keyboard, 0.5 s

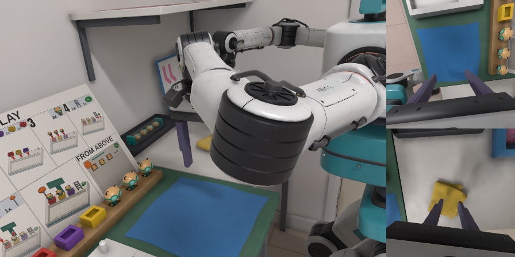R 68 377 900, -6 100 4, 63 0 78, 46. L 7 342 577, 4 100 7, -89 0 45, 90. Base. Camera 459, -3 40 92, 100 8 0

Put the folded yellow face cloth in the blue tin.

R> d31 r4 w38 i2 j3 x3
